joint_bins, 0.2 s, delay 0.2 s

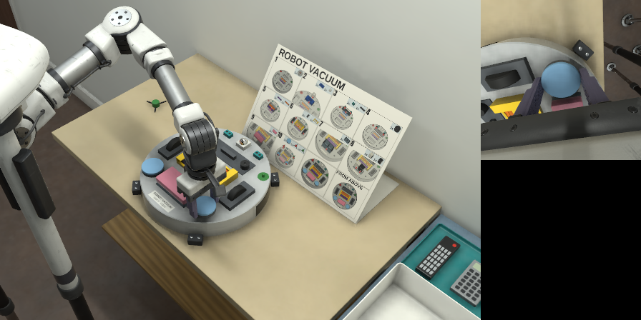R joints 17 105 95 117 79 78 -18, 351 -422 888, 1 0 -100, -91 40 -1, 56. Torso joints 604. Base. Camera -394 -817 1906, 65 26 -72, 37 -93 0

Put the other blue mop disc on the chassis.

128 127 130 128 130 127 128 107 128 128 128 128
